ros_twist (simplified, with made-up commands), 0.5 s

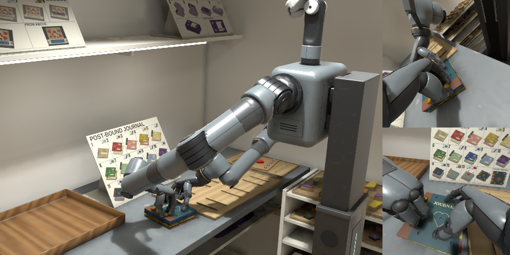R 450 182 46, 9 51 -85, 97 -23 -4, 54, tips 19 -2 123, 28 94 125, 6 44 74, -13 41 65. L 430 270 48, -1 -5 -100, 19 98 -5, 9, tips 19 -35 123, 25 -60 123, 6 -61 124, -13 -40 62. Base. Camera -515 1481 806, 55 -79 -27, -82 -58 3

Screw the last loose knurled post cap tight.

right_twist: {linear: {x: 0.000, y: 0.000, z: 0.000}, angular: {x: 0.00, y: 0.00, z: 0.00}}
right_gripper: {position: 0.052}
right_thumb: {thumb_x: 0.000, thumb_y: 0.000, thumb_z: 0.000}
right_index: {index_x: 0.000, index_y: 0.000, index_z: 0.000}
right_middle: {middle_x: 0.000, middle_y: 0.000, middle_z: 0.000}
right_ring: {ring_x: 0.000, ring_y: 0.000, ring_z: 0.000}
left_twist: {linear: {x: 0.002, y: 0.003, z: 0.000}, angular: {x: 0.00, y: 0.01, z: -1.21}}
left_gripper: {position: 0.000}
left_thumb: {thumb_x: -0.004, thumb_y: 0.011, thumb_z: 0.009}
left_index: {index_x: 0.000, index_y: -0.005, index_z: 0.002}
left_middle: {middle_x: 0.000, middle_y: -0.007, middle_z: 0.004}
left_ring: {ring_x: 0.000, ring_y: -0.002, ring_z: -0.007}
cmd_vel: {linear: {x: 0.000, y: 0.000}, angular: {z: 0.000}}
